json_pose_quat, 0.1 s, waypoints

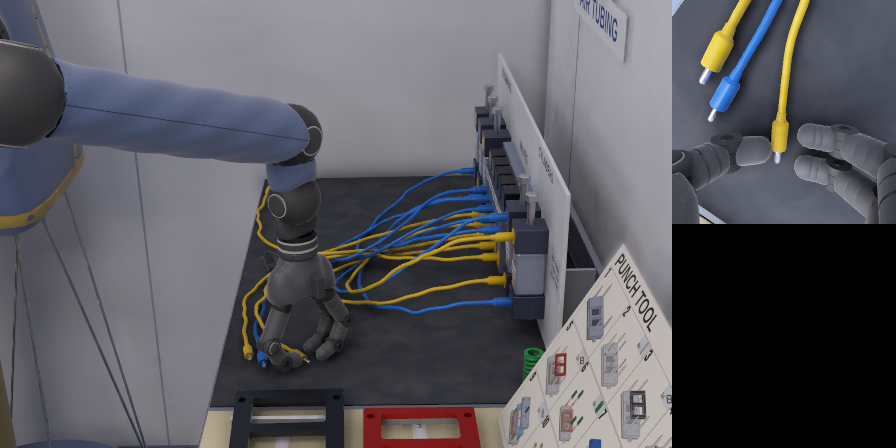R 649 -443 4, 3 -3 -100, 73 68 0, 20, tips 0 -22 159, 15 21 160, -15 21 160. Base. Camera 774 -1791 821, -5 91 -40, 100 4 -3
{"arm": {"position": [0.649, -0.443, 0.004], "rotation": [0.018, 0.398, 0.917, -0.009], "gripper": 0.020, "thumb": [0.000, -0.022, 0.159], "index": [0.015, 0.021, 0.160], "middle": [-0.015, 0.021, 0.160]}, "base": [0.000, 0.000, 0.000]}

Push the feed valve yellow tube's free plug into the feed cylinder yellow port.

{"arm": {"position": [0.657, -0.429, 0.004], "rotation": [0.023, 0.338, 0.941, -0.007], "gripper": 0.021, "thumb": [0.000, -0.022, 0.158]}}
